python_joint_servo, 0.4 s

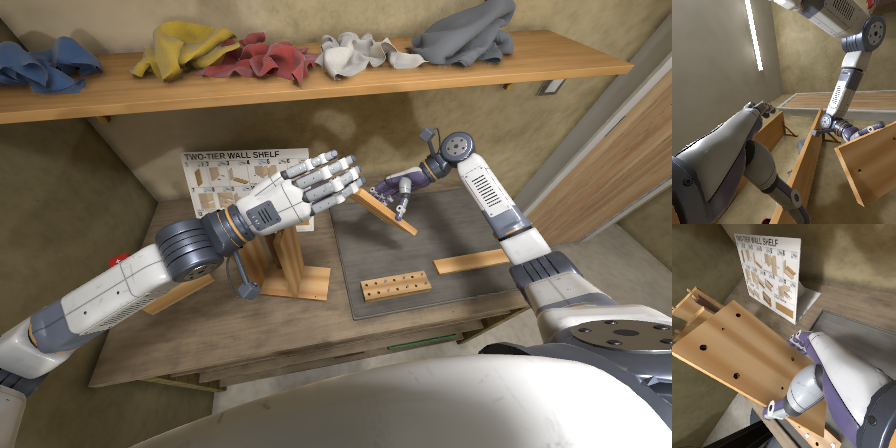R joints 29 42 -14 88 91 -93 24, 497 -238 266, -56 63 -54, 83 37 -43, 96, tips 14 -7 124, 21 112 118, 4 112 124, -12 111 119, -28 105 102. L joints 45 41 -61 132 41 -8 -32, 425 -68 455, 69 -70 -21, 48 65 -59, 96, tips 15 36 106, 22 -130 107, 4 -131 108, -13 -130 105, -30 -123 85. Torso joints 876. Base. Head -14 52. Camera 123 -18 740, 60 -15 -79, -24 -97 0
right.servo_j([0.503, 0.727, -0.245, 1.539, 1.582, -1.615, 0.411])
right.gripper.move(0.096)
right.move_thumb(0.014, -0.007, 0.124)
right.move_index(0.021, 0.112, 0.118)
right.move_middle(0.004, 0.112, 0.124)
right.move_ring(-0.012, 0.111, 0.119)
right.move_little(-0.028, 0.105, 0.102)
left.servo_j([0.791, 0.719, -1.060, 2.303, 0.718, -0.142, -0.551])
left.gripper.move(0.096)
left.move_thumb(0.015, 0.036, 0.106)
left.move_index(0.022, -0.130, 0.107)
left.move_middle(0.004, -0.131, 0.108)
left.move_ring(-0.013, -0.130, 0.105)
left.move_little(-0.030, -0.123, 0.085)
torso.move(0.876)
base.move(0.000, 0.000, 0.000)
head.move(-0.243, 0.908)

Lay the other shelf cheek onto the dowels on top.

right.servo_j([0.551, 0.684, -0.209, 1.569, 1.815, -1.735, 0.690])
right.gripper.move(0.089)
right.move_thumb(0.015, 0.048, 0.118)
right.move_index(0.021, 0.086, 0.123)
right.move_middle(0.004, 0.078, 0.125)
right.move_ring(-0.012, 0.102, 0.122)
right.move_little(-0.028, 0.107, 0.100)
left.servo_j([0.811, 0.612, -1.109, 2.207, 0.675, -0.096, -0.591])
left.move_index(0.021, -0.130, 0.107)
left.move_little(-0.031, -0.125, 0.084)
head.move(-0.241, 0.908)
